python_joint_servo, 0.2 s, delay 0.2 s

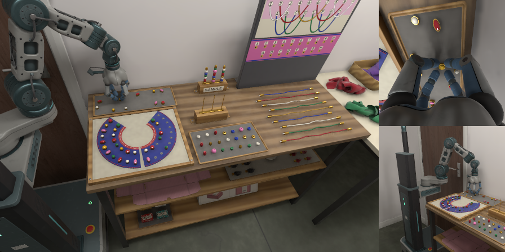R joints 62 0 14 122 0 44 -11, 285 -433 36, 0 0 -100, 61 -79 0, 23, tips 0 -21 157, 21 0 157, 0 21 158, -21 0 158. Torso joints 541. Base. Camera -612 -480 787, 63 -23 -74, -26 -96 7
arm.servo_j([1.089, 0.005, 0.238, 2.135, 0.001, 0.767, -0.183])
arm.gripper.move(0.023)
arm.move_thumb(0.000, -0.021, 0.157)
arm.move_index(0.021, 0.000, 0.157)
arm.move_middle(0.000, 0.021, 0.158)
arm.move_ring(-0.021, 0.000, 0.158)
torso.move(0.541)
base.move(0.000, 0.000, 0.000)

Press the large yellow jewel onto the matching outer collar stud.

arm.servo_j([1.093, 0.008, 0.294, 2.123, 0.000, 0.723, -0.192])
arm.move_index(0.020, 0.000, 0.157)
arm.move_middle(0.000, 0.021, 0.157)
